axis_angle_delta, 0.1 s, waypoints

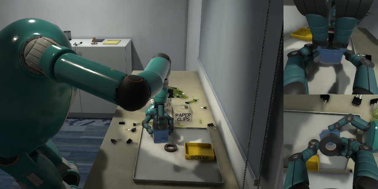R 452 -228 83, 0 0 -100, 26 97 0, 50, tips 0 -35 145, 12 31 146, -12 33 146. L 456 -217 38, -16 -95 -26, -99 17 1, 56, tips 0 37 145, 12 -36 147, -12 -36 146. Base. Camera 129 -1133 558, 25 90 -35, 96 -27 -2

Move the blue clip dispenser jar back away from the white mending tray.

right position: 0.0 0.0 0.0; rotation: -0.52 0.13 0.85 0.1; gripper: 3.5; thumb: 0.0 2.0 -0.5; index: 0.0 -1.3 -0.3; middle: 0.0 -1.7 -0.4
left position: 0.3 1.6 0.3; rotation: -0.46 -0.45 0.76 0.7; gripper: 7.5; thumb: 0.0 1.0 0.0; index: 0.0 -1.1 0.0; middle: 0.0 -1.1 0.0
base: 0.0 0.0 0.0
